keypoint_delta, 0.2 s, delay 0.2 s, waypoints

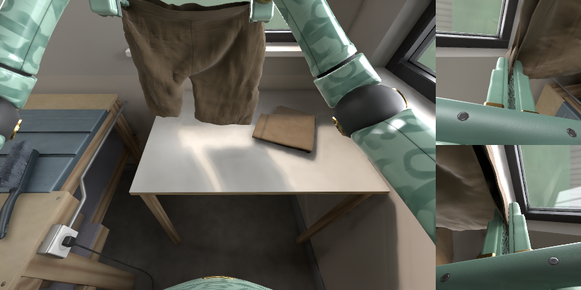R 101 108 606, 1 43 90, 0 -90 43, 4. L -251 93 601, -1 41 91, -2 91 -41, 4. Base. Head 0 48. Camera 615, 0 75 67, 100 0 0

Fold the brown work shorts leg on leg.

R500485486499504499499495503 L500486487499495501498503497 B499500500
